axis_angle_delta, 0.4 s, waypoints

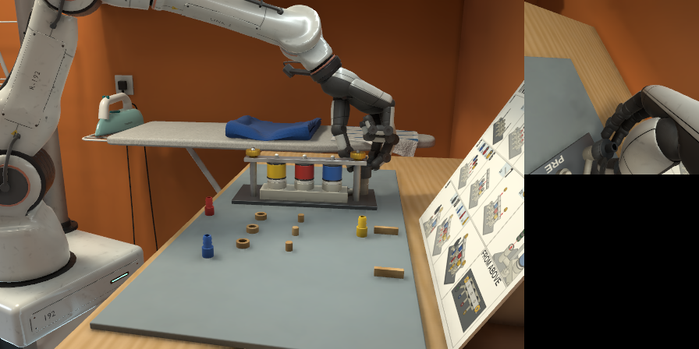R 563 445 87, 14 -13 -98, 69 72 0, 28, tips 19 41 177, 34 90 178, 9 89 178, -14 57 94, -30 56 84. Base. Camera 872 -500 320, -49 83 -26, 86 50 -1

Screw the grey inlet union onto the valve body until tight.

position: 0.0 0.0 -0.3; rotation: -0.01 -0.01 -1.00 27.2; gripper: 1.3; thumb: 0.4 0.7 -0.1; index: 0.0 -0.3 0.0; middle: 0.0 -0.1 0.0; ring: 0.0 0.0 -0.1; little: 0.0 0.0 -0.1
base: 0.0 0.0 0.0
